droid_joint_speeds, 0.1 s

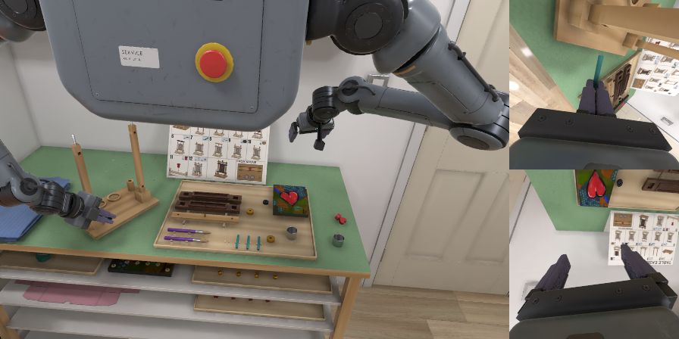R joints 18 58 -47 121 -29 -51 77, 480 -231 1134, 64 11 -76, -28 96 -9, 94. L joints 16 66 -104 90 36 -2 -26, 250 353 904, 58 -35 -73, 69 -26 68, 7. Torso joints 785. Base. Camera -504 -145 1593, 85 7 -52, 11 -99 5

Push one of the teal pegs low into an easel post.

[0.00, -0.01, 0.00, 0.00, 0.01, 0.00, -0.01, 0.00, -0.04, -0.14, 0.00, -0.49, 0.13, 0.36, -0.12, 1.00, 0.001, 0.000, 0.000, 0.00]
